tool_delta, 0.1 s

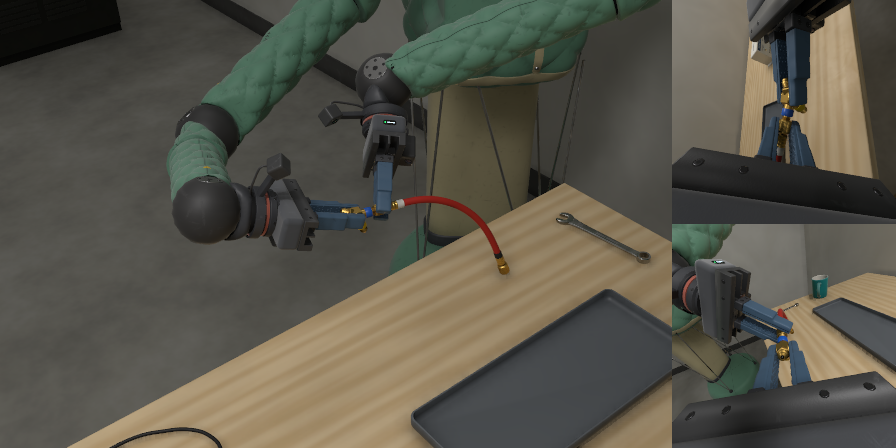R -12 674 915, 90 31 30, 32 -1 -95, 15. L 31 674 930, -6 50 -87, -14 85 50, 15. Camera 1663, -3 60 80, 100 5 0

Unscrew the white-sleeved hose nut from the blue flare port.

R499499500501499500485 L500500500466500486485
